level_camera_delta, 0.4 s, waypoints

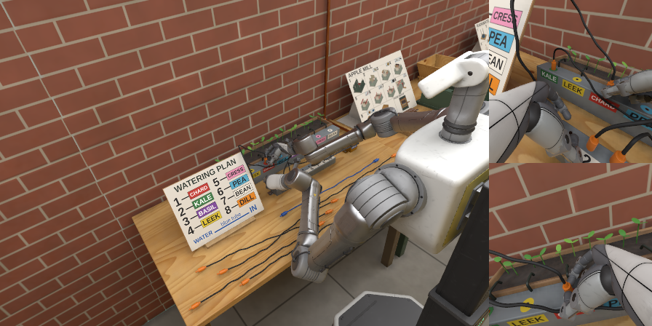R -5 915 1217, -73 66 -18, -22 2 97, 2, tips 18 38 121, 22 62 123, 7 49 67, -11 47 60. L 36 952 1100, 13 74 66, 99 -3 -16, 15, tips 16 -28 122, 18 -73 124, 7 -47 80, -11 -43 72. Base. Camera 1003, -7 60 80, 99 12 0

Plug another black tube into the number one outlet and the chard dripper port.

R500515501500500500498t502523490i501480488m500500500r500500500 L499501501500500500501t500500500i501500500m500500500r500500500 B500500500
